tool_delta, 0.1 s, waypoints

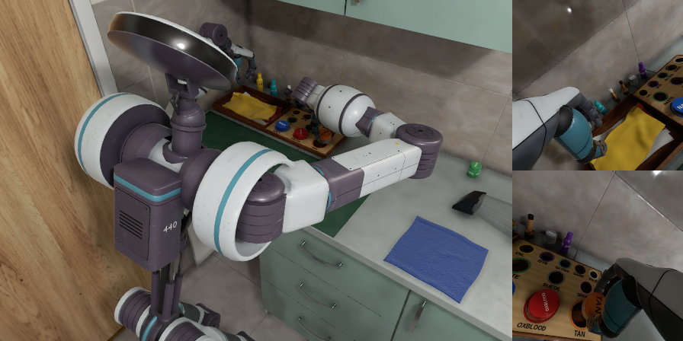R 220 925 1262, 0 100 -1, 82 0 57, 46, tips 22 24 153, 30 91 154, 5 90 154. L -90 838 1553, 0 100 1, -77 0 -64, 31, tips 21 -32 153, 30 -84 155, 6 -84 154. Base. Camera 1004, -3 66 75, 100 5 0

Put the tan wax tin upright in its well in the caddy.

R508494503500500501485t501512498i500492498m500496499 L501500500t500500500i500501500m500500500 B500500500
